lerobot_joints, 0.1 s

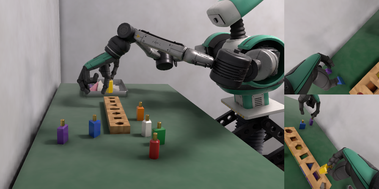R joints 86 22 -52 84 55 -83 20, 641 -31 147, 0 0 -100, 88 48 0, 4, tips 15 35 124, 23 54 125, 6 54 125, -10 43 56, -22 42 51. L joints 102 49 -74 81 70 -71 26, 682 259 152, 1 1 -100, -99 11 -1, 38, tips 15 -21 124, 24 -73 125, 6 -73 125, -10 -40 66, -21 -39 60. Torso joints 157. Base. Camera 618 1174 370, -10 -97 -24, -99 9 5
{"right_j1.pos": 86.3, "right_j2.pos": 21.6, "right_j3.pos": -51.9, "right_j4.pos": 84.0, "right_j5.pos": 54.6, "right_j6.pos": -83.3, "right_j7.pos": 20.1, "right_grip.pos": 4, "right_thumb_x.pos": 14.8, "right_thumb_y.pos": 35.4, "right_thumb_z.pos": 123.7, "right_index_x.pos": 23.3, "right_index_y.pos": 54.1, "right_index_z.pos": 125.2, "right_middle_x.pos": 5.8, "right_middle_y.pos": 54.5, "right_middle_z.pos": 125.1, "right_ring_x.pos": -9.9, "right_ring_y.pos": 43.0, "right_ring_z.pos": 55.6, "right_little_x.pos": -21.8, "right_little_y.pos": 41.6, "right_little_z.pos": 51.2, "left_j1.pos": 102.1, "left_j2.pos": 49.2, "left_j3.pos": -73.8, "left_j4.pos": 81.0, "left_j5.pos": 70.4, "left_j6.pos": -70.6, "left_j7.pos": 25.6, "left_grip.pos": 39, "left_thumb_x.pos": 15.0, "left_thumb_y.pos": -20.5, "left_thumb_z.pos": 124.1, "left_index_x.pos": 23.7, "left_index_y.pos": -73.1, "left_index_z.pos": 125.3, "left_middle_x.pos": 6.5, "left_middle_y.pos": -73.5, "left_middle_z.pos": 124.9, "left_ring_x.pos": -9.9, "left_ring_y.pos": -40.2, "left_ring_z.pos": 66.3, "left_little_x.pos": -20.9, "left_little_y.pos": -39.4, "left_little_z.pos": 59.5, "t1.pos": 157.1, "forward.pos": 0.0, "left.pos": 0.0, "turn_left.pos": 0.0}

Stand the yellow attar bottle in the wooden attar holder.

{"right_j1.pos": 86.3, "right_j2.pos": 18.0, "right_j3.pos": -52.7, "right_j4.pos": 82.9, "right_j5.pos": 54.3, "right_j6.pos": -82.1, "right_j7.pos": 19.1, "right_grip.pos": 0, "right_thumb_x.pos": 15.0, "right_thumb_y.pos": 44.1, "right_thumb_z.pos": 121.4, "right_index_x.pos": 22.5, "right_index_y.pos": 50.6, "right_index_z.pos": 124.0, "right_middle_x.pos": 6.1, "right_middle_y.pos": 49.6, "right_middle_z.pos": 123.0, "right_ring_x.pos": -10.1, "right_ring_y.pos": 42.8, "right_ring_z.pos": 55.6, "right_little_x.pos": -21.4, "right_little_y.pos": 41.5, "right_little_z.pos": 51.5, "left_j1.pos": 101.9, "left_j2.pos": 47.5, "left_j3.pos": -73.5, "left_j4.pos": 75.1, "left_j5.pos": 70.6, "left_j6.pos": -69.3, "left_j7.pos": 21.8, "left_grip.pos": 40, "left_thumb_x.pos": 15.1, "left_thumb_y.pos": -20.4, "left_thumb_z.pos": 124.0, "left_index_x.pos": 23.7, "left_index_y.pos": -73.3, "left_index_z.pos": 125.2, "left_middle_x.pos": 6.4, "left_middle_y.pos": -73.3, "left_middle_z.pos": 124.7, "left_ring_x.pos": -9.9, "left_ring_y.pos": -40.2, "left_ring_z.pos": 66.5, "left_little_x.pos": -21.5, "left_little_y.pos": -39.5, "left_little_z.pos": 59.6, "t1.pos": 157.2, "forward.pos": 0.0, "left.pos": 0.1, "turn_left.pos": 0.0}
